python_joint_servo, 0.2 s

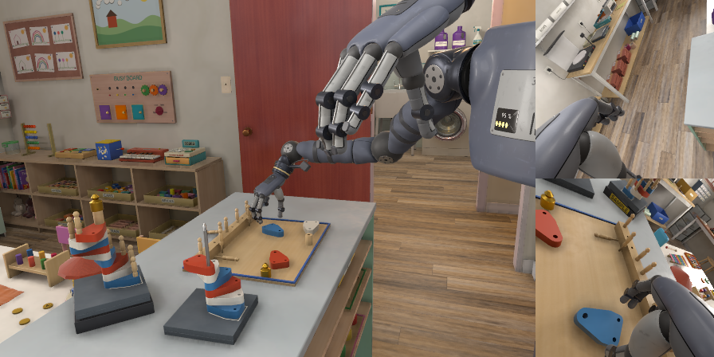R joints -8 49 36 59 76 -68 -64, 362 -681 61, 0 0 -100, 98 19 0, 61, tips 15 9 124, 23 85 126, 6 85 125, -10 40 66, -22 39 59. L joints 97 47 -67 114 72 -98 61, 519 178 466, 0 0 -100, -100 0 0, 96, tips 15 12 123, 21 -106 124, 4 -106 125, -13 -107 122, -28 -104 102. Torso joints 794. Base. Camera 760 546 541, -30 -92 -26, -95 32 -5
right.servo_j([-0.137, 0.860, 0.625, 1.026, 1.335, -1.189, -1.125])
right.gripper.move(0.061)
right.move_thumb(0.015, 0.009, 0.124)
right.move_index(0.023, 0.085, 0.126)
right.move_middle(0.006, 0.085, 0.125)
right.move_ring(-0.010, 0.040, 0.066)
right.move_little(-0.022, 0.039, 0.059)
left.servo_j([1.695, 0.821, -1.167, 1.982, 1.254, -1.712, 1.068])
left.gripper.move(0.096)
left.move_thumb(0.015, 0.012, 0.123)
left.move_index(0.021, -0.106, 0.124)
left.move_middle(0.004, -0.106, 0.125)
left.move_ring(-0.013, -0.107, 0.122)
left.move_little(-0.028, -0.104, 0.102)
torso.move(0.794)
base.move(0.000, 0.000, 0.000)

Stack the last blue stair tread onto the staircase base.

right.servo_j([-0.070, 0.897, 0.581, 0.921, 1.380, -1.257, -1.283])
right.gripper.move(0.062)
right.move_index(0.024, 0.085, 0.125)
right.move_little(-0.021, 0.039, 0.059)
